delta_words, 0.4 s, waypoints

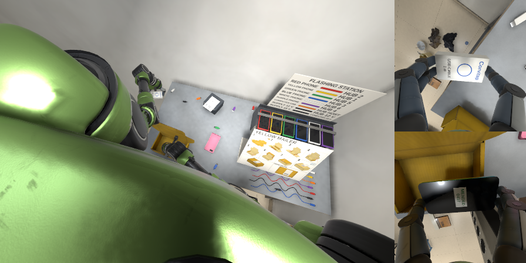R -144 889 206, 8 99 10, 93 -3 -38, 126, tips 0 -77 145, 12 73 147, -12 73 146. L -305 871 630, -22 98 3, 96 21 18, 84, tips 0 52 145, 12 -49 147, -12 -48 146. Base. Head 30 69. Camera 1815, 0 93 36, 100 0 0

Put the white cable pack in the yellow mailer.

R left 47 down 63 away 29 tipaway 0 close 8t500518506i500490503m500480505 L left 2 tipnear 1 cw 1 tipleft 1 close 15t500482500i500513500m500515500 B500500500 E500500
